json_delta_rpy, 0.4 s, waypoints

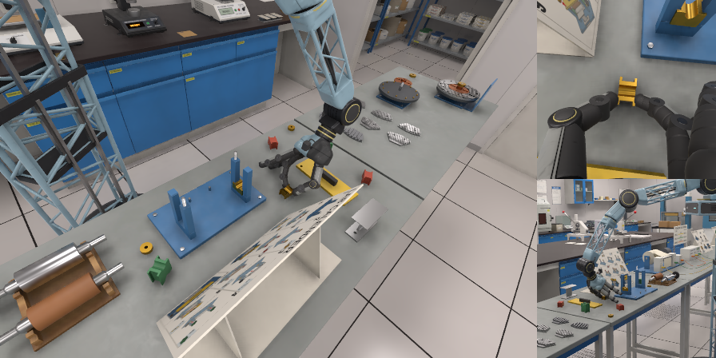R 713 15 26, -34 -50 -80, -84 53 3, 21, tips 0 -24 175, 30 115 165, 0 21 177, -30 114 166. Camera 700 -562 626, -8 70 -71, 97 20 9

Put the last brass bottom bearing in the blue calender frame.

{"arm": {"position": {"x": -2.1, "y": -1.7, "z": 33.2}, "grip": 0.04, "thumb": {"thumb_x": 0.0, "thumb_y": 18.2, "thumb_z": -7.1}, "index": {"index_x": 0.0, "index_y": -6.7, "index_z": 4.7}, "middle": {"middle_x": 0.0, "middle_y": -27.9, "middle_z": -11.9}, "ring": {"ring_x": 0.0, "ring_y": -5.2, "ring_z": 3.5}}}
